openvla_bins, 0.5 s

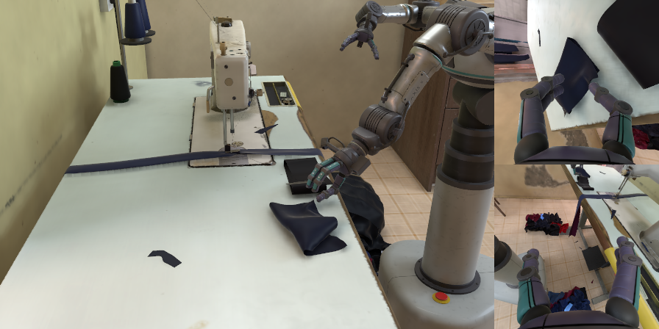R 314 -316 1435, -29 76 -58, -95 -31 6, 83, tips 0 -50 96, 8 49 97, -8 49 97. L 125 47 914, -70 70 -14, 41 56 72, 28, tips 0 20 96, 8 -19 97, -8 -20 97. Camera 1232, -1 -90 -43

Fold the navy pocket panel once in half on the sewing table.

128 128 128 128 128 128 255 128 128 128 128 128 128 128 128 128 134 130 123 143 109 137 80 128 127 128 128 128 128 128 129 128
